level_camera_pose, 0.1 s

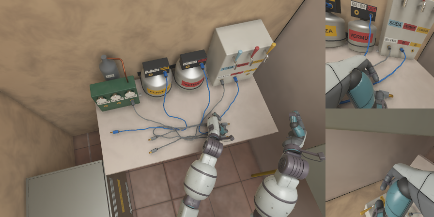R 575 884 338, -10 -25 96, 63 73 26, 17, tips 24 32 133, 25 85 136, 9 54 93. L 348 1210 382, 62 73 28, 42 0 -91, 17, tips 24 -32 133, 26 -85 135, 8 -54 93. Base. Camera 1243, 0 93 37, 100 0 0
R644721334490475596563573526017t500500500i500500500m500500500 L587803345562573528542500409017t500500500i500500500m500500500 B500500500

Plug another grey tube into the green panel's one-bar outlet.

Rm500500499 L589804346565573519528500404017m500500501
